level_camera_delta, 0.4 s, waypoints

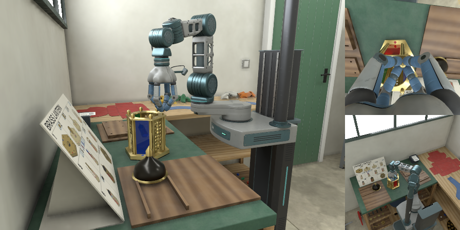R -41 198 946, 0 100 0, -37 0 -93, 9, tips 0 -14 156, 14 0 156, 0 14 157, -13 0 156. Base. Camera 394, 0 24 97, 100 1 0

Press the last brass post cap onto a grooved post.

R500506500500500500491t500512494i481500488m500478486r519500488 B500500500
